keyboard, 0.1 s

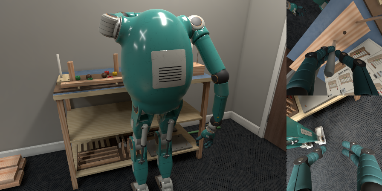R 397 824 1136, -22 94 25, 98 21 6, 39, tips 0 -29 145, 12 28 147, -12 28 147. L 137 230 1511, 2 100 -1, -88 3 47, 3, tips 0 10 145, 12 -6 146, -12 -14 146. Base. Camera 1237, 0 37 93, 100 1 0

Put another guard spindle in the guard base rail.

L> f2 w1 x3
